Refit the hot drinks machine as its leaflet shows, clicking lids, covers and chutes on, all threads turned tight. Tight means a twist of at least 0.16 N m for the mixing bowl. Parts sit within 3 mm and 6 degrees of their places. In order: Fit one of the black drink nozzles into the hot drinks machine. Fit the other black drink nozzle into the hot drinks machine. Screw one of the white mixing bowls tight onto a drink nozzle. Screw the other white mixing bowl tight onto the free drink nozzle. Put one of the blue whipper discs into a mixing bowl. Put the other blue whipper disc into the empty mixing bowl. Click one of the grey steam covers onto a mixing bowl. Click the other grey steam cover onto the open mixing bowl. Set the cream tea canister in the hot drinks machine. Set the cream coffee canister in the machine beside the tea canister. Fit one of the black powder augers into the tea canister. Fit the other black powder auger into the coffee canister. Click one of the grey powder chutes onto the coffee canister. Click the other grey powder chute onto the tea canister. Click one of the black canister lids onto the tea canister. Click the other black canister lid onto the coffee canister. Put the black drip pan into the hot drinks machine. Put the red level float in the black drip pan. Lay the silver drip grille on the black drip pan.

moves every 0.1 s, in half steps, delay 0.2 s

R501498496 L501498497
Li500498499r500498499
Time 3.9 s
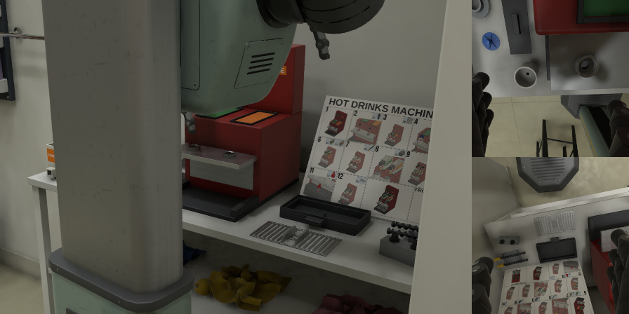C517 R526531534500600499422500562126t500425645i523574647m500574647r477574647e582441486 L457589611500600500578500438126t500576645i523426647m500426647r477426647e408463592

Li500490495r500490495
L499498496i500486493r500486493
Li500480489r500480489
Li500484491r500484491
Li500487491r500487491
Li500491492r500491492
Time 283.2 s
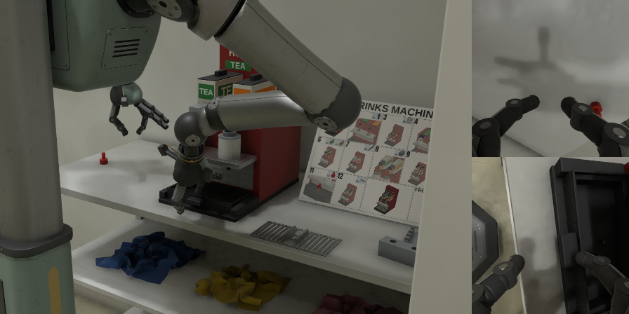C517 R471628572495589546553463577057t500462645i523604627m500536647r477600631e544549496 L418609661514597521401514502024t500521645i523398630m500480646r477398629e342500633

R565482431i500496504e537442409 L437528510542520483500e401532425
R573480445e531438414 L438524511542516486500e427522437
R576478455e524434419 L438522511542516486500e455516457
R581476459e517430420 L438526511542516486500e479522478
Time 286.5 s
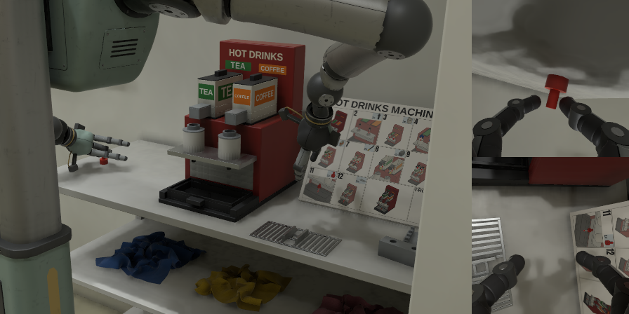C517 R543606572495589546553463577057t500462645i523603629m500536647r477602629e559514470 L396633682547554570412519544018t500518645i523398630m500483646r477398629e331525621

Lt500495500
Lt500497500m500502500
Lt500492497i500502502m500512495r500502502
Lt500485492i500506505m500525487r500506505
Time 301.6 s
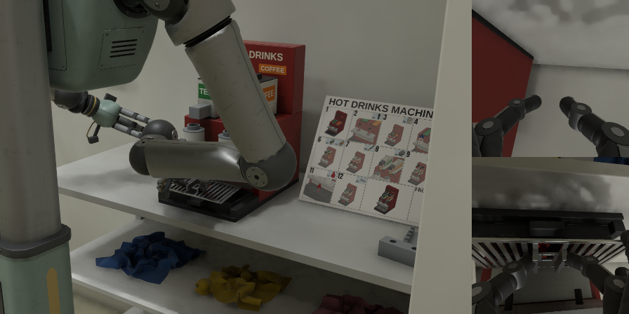C517 R473624584526571565407502536031t500474644i523582643m500523646r477582644e513576490 L429606658575551541446512583020t500520645i523401632m500482647r477397629e323513619

R523506530
R517504520500500503500
R508500511499498506500
R504500505494498509500
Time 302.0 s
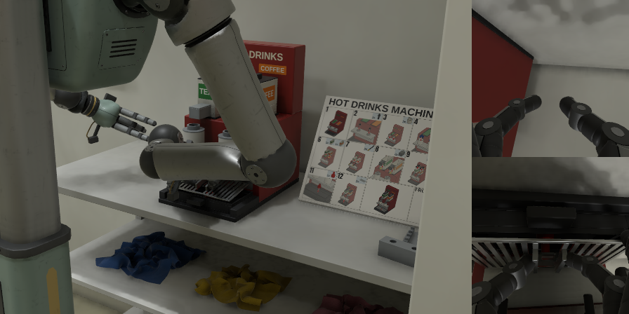C517 R478626592530568567407504537031t500474644i523582643m500523646r477582644e514575493 L429606658576551541446512583020t500520645i523401632m500482647r477397629e323513619

R503504500488500511500
R503502498490500507500
hold
hold
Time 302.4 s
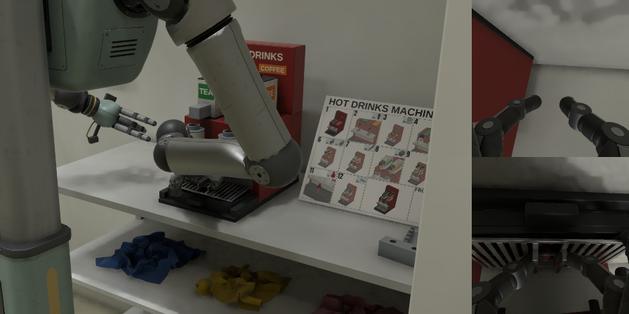C517 R479627593525574563407500537031t500474644i523582643m500523646r477582644e516574490 L429606657576551541446512583020t500520645i523401632m500482647r477397629e323513619

hold
R500496497501500502500
R500496497502498503500
R500500497
R500506497
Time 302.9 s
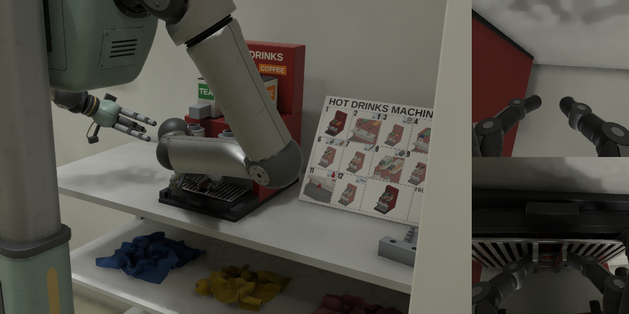C517 R479626594524574562407499537031t500474644i523582643m500523646r477582644e516574488 L429606658576551541446512583020t500520645i523401632m500482647r477397629e323513619

R500504497
R501502494
hold
R502500496
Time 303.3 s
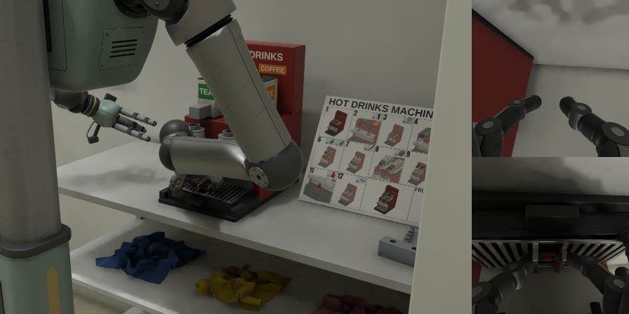C517 R479627593523574563407498536031t500474644i523582643m500523646r477582644e516574487 L429606657576551541446512583020t500520645i523401632m500482647r477397629e323513619

R502500496497500500500
R502502499496500501500t500527489i500497502m500462481r500499500
R500504500493500500500t500510497i500499501m500486496
R502506499492502499500t500499500i500499500m500500501r500501500
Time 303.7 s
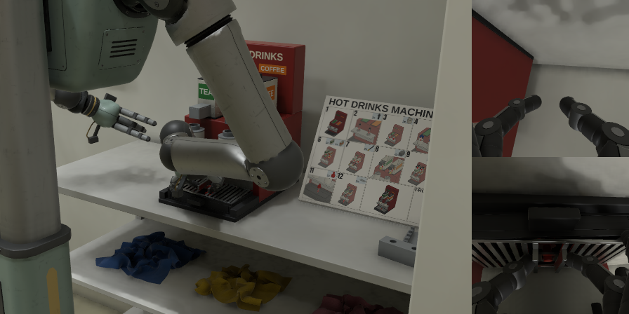C517 R479628593522575562407498536031t500474644i523582643m500523646r477582644e516575487 L429606657576551541446512583020t500520645i523401632m500482647r477397629e323513619

R500508500492502499500i500499500r500501500
R501508502492500499500t500499500m500500499
Rm500500499
Rt500498500m500502499
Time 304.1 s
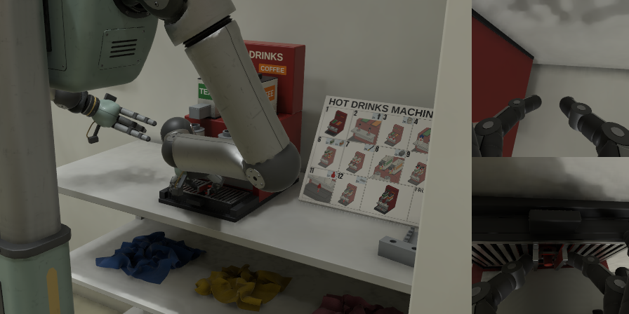C517 R479629593522578558407499536036t500472644i523584642m500525647r477583643e514575487 L429606657576551541446512583020t500520645i523401632m500482647r477397629e323513619

Rt500495500i500504498m500505499r500507496
Rt500494500i500509495m500506500r500513491
Rt500496500i500512493m500504500r500514491
Rt500499501i500513491m500502501r500512491
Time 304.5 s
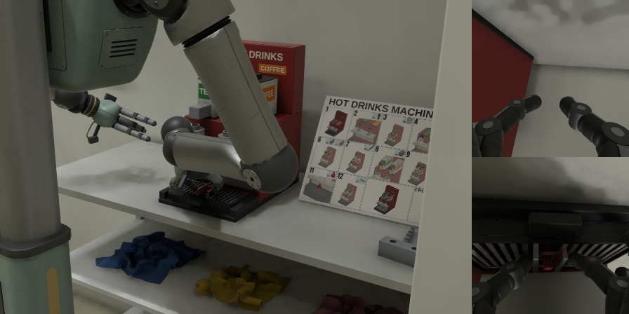C517 R479629593522580556407500536039t500470644i523585641m500527646r477583643e514576487 L429606657576551541446512583020t500520645i523401632m500482647r477397629e323513619

Ri500511491r500509492
Ri500506495r500506495
Ri500504496r500505496
Ri500504496
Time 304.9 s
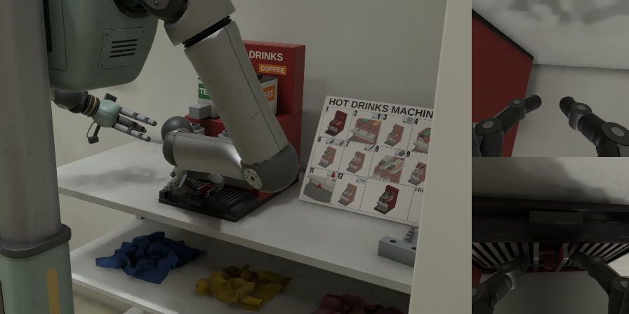C517 R480629593523579556407501536047t500467645i523599633m500531647r477598633e514575488 L429606658576551541446512583020t500520645i523401632m500482647r477397629e323513619

Ri500503498
hold
R498496494
R489480476
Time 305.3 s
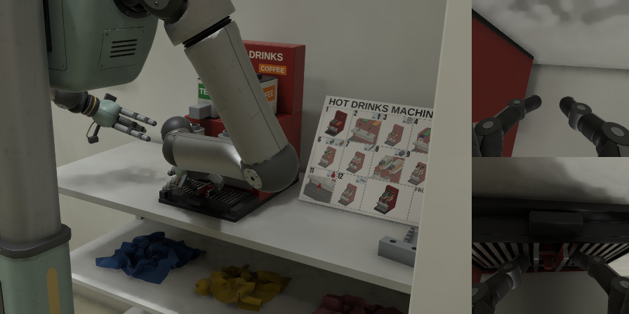C517 R480629593523579556407501536046t500467645i523601631m500531647r477603629e514575488 L429606658576551541446512583020t500520645i523401632m500482647r477397629e323513619

R484462452
R497452437498500501500
R513454435496500501500e566454515
R513470458e562450523
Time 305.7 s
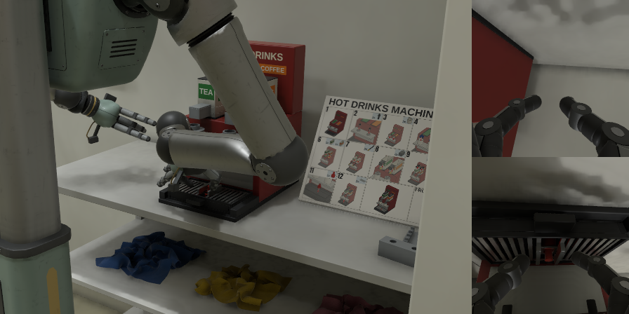C517 R477624587522579556407500536046t500467645i523603629m500531647r477603629e518573489 L429606658576551541446512583020t500520645i523401632m500482647r477397629e323513619

R506490485e546460525
Re536468521
Re530472513
Re525476506
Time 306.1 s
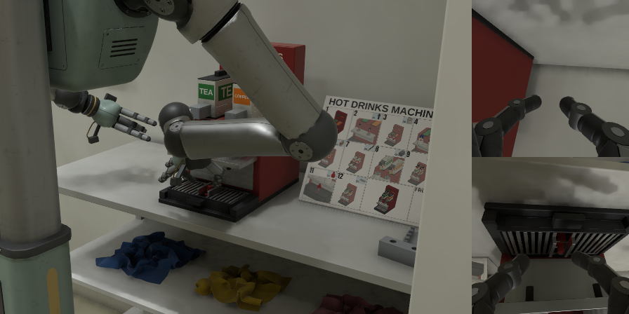C517 R480619580523580555407501537046t500467645i523603629m500531647r477603629e533561495 L429606657575551541446512583020t500520645i523401632m500482647r477397629e323513619

R496498495e521478502
Re514484499
R496498495e512486499
Re510488497
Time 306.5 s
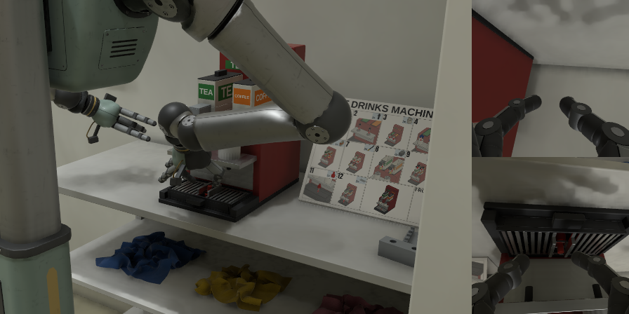C517 R480619580523580555407501537046t500467645i523603629m500531647r477603629e538556498 L429606657576551541446512583020t500520645i523401632m500482647r477397629e323513619

Re509490498
R498500494e510486503
Re514480512
R500500497498500501500e508490511
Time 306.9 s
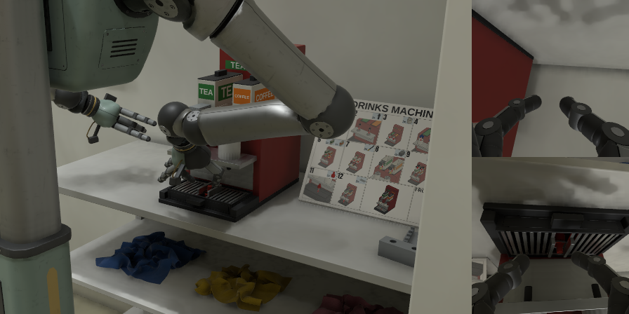C517 R480619580523580555407501537046t500467645i523603629m500531647r477603629e540552500 L429606657576551541446512583020t500520645i523401632m500482647r477397629e323513619

Re502498509
hold
Re499498516
Re499494526
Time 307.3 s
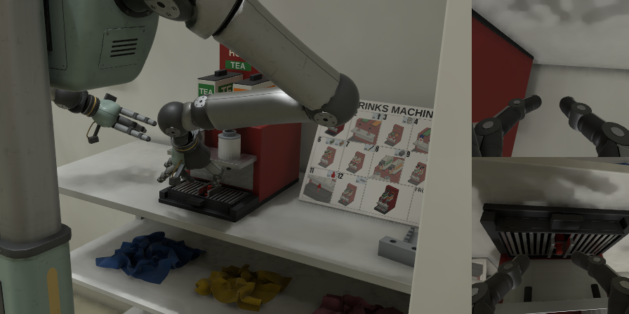C517 R480619580523580555407501537046t500467645i523603629m500531647r477603629e542549504 L429606658576551541446512583020t500520645i523401632m500482647r477397629e323513619

Re497494530
R499502496e496494528
Re495490534
R504500495t500499500e497486535
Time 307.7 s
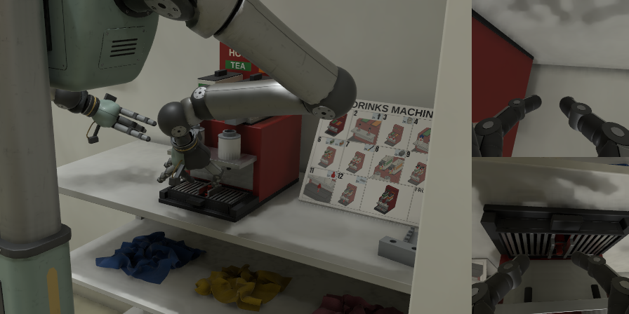C517 R480619580522580555407501537046t500467645i523603629m500531647r477603629e541547509 L429606657576551541446512583020t500520645i523401632m500482647r477397629e324513619

R539488478496500501500t500498500m500502500e523470498
R582474453492500503500e556440445
R607466439488502507500e569422415
R613468437483502508500e561418401
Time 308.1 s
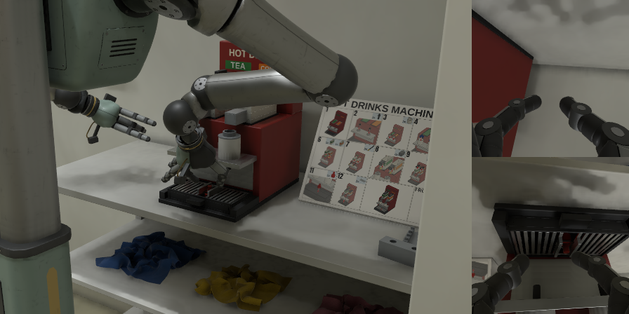C517 R485617577522581554407501536048t500467645i523603629m500532647r477603629e543543514 L429606658576551541446513583020t500520645i523401632m500482647r477397629e323513619

R611476441477500510500e545420406
R611480444471500512500
R611484444467500513500
R611484444462502513500
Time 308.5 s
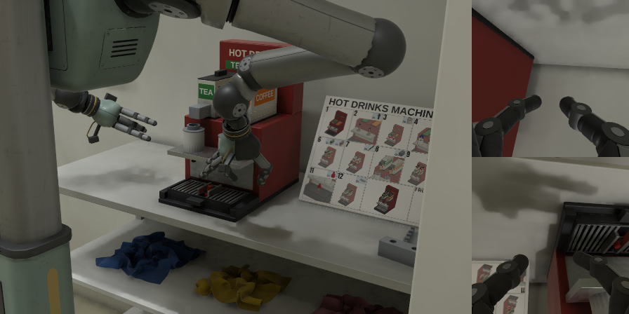C517 R510611564516590541407500537050t500466645i523603629m500533647r477603629e557525493 L429606657575551541446512583020t500520645i523401632m500482647r477397629e323513619

R609484445459502516500e511442474
R609482445459500516500e507450490
R591482454467500512500e504466499
R566484465474500509500e503480508
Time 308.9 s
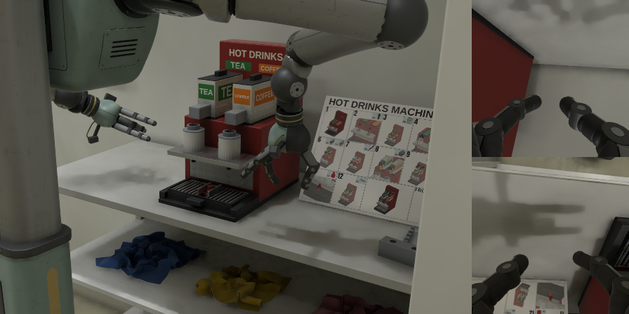C517 R534608551506599514407500538050t500466645i523603629m500533647r477603629e560511480 L429606657576551541446512583020t500520645i523401632m500482647r477397629e323513619

R536490481485500506500e501494512
R512496493
hold
hold
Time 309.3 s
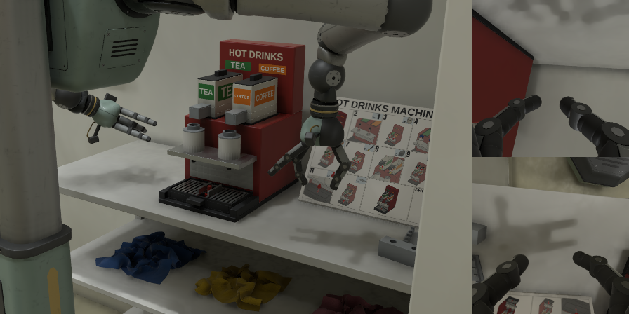C517 R546605545499600498407500538050t500466645i523603629m500533647r477603629e561506480 L429606657575551541446512583020t500520645i523401632m500482647r477397629e323513619

hold
hold
hold
hold
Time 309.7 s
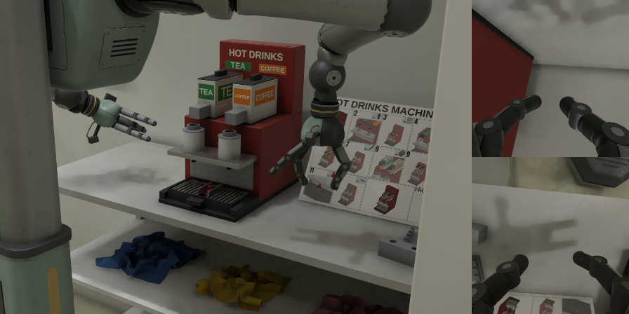C517 R546605545499600498407500538050t500466645i523603629m500533647r477603629e561507480 L429606657575551541446512583020t500520645i523401632m500482647r477397629e323513619

hold
hold
hold
hold
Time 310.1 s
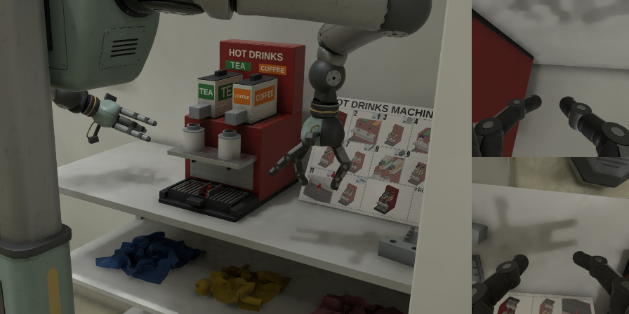C517 R546605545499600498407500538050t500466645i523603629m500533647r477603629e561507480 L429606657575551541446512583020t500520645i523401632m500482647r477397629e323513619

hold
hold
hold
hold
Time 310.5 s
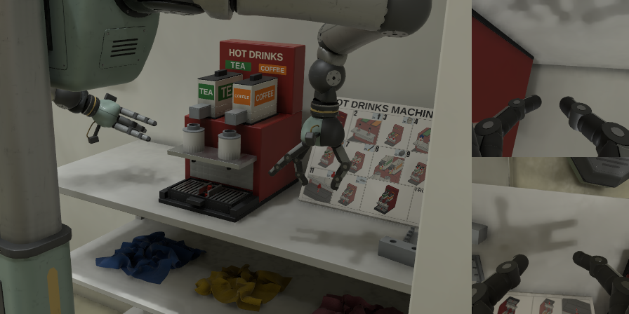C517 R546605545500600498407500538050t500466645i523603629m500533647r477603629e561507480 L429606657575551541446512583020t500520645i523401632m500482647r477397629e323513619

done
